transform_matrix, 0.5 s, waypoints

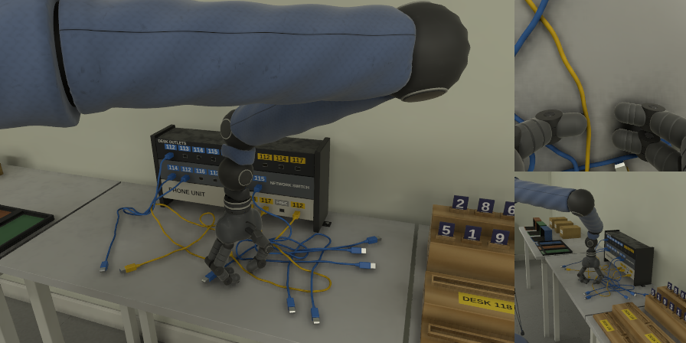R 586 -373 2, 0 0 -100, -74 67 0, 27, tips 0 -26 158, 15 23 160, -15 24 160. Base. Camera -197 -680 624, 87 29 -39, 30 -95 -4
matrix: -0.670 -0.742 0.000 0.586 -0.742 0.670 0.003 -0.373 -0.003 0.002 -1.000 0.002; gripper: 0.027; thumb: 0.000 -0.026 0.158; index: 0.015 0.023 0.160; middle: -0.015 0.024 0.160
base: 0.000 0.000 0.000

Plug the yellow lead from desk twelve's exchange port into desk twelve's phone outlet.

matrix: -0.671 -0.742 0.001 0.586 -0.742 0.671 0.003 -0.373 -0.003 0.001 -1.000 0.000; gripper: 0.013; thumb: 0.000 -0.019 0.159; index: 0.015 0.016 0.160; middle: -0.015 0.016 0.160
